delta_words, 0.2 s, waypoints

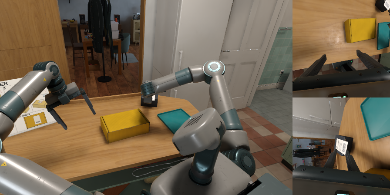R 46 594 1097, 6 57 82, -5 82 -57, 36. L -281 521 706, 31 94 15, 85 -34 41, 128. Base. Camera 1631, 2 49 87, 100 -5 0

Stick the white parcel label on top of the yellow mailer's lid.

R right 4 down 33 away 24 tipaway 0 L away 1 tipaway 0 B500500500
